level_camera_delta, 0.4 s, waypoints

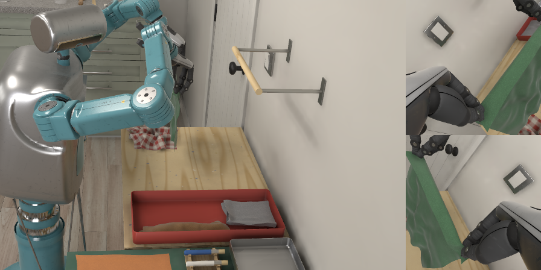R -22 711 1679, 0 100 0, 82 0 57, 0, tips 14 37 125, 19 49 125, 4 48 126. L -54 712 1896, 0 100 0, -99 0 17, 0, tips 13 -40 125, 19 -46 124, 5 -50 125. Base. Camera 1019, 3 46 89, 100 -8 0

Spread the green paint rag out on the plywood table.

R500500499t503523491i500484493m501493496 L499500502500500500500t504476490i500512494m500508496 B500500500
